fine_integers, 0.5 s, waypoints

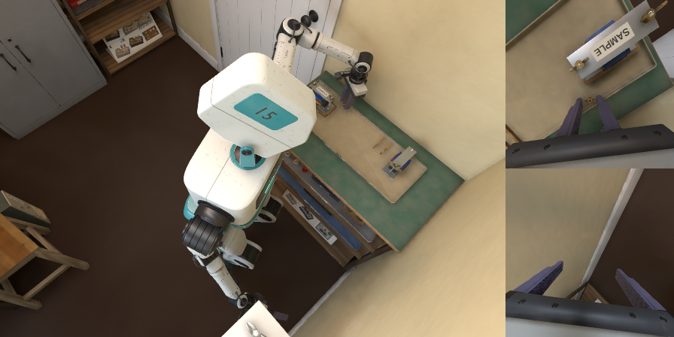R 344 -300 412, 62 14 -77, -78 11 -61, 128. L 253 604 828, 0 0 -100, -67 74 1, 36. Base. Camera 257 -356 2038, -18 37 -91, 90 44 0
34427,-30042,41169,-17194,18219,-4566,12800,25293,60379,82795,11271,-29287,-66,3551,0,0,0

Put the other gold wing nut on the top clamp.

34431,-30003,41168,-17201,18057,-4552,12800,25297,60385,82815,11052,-29390,-79,2120,-17,-4,0
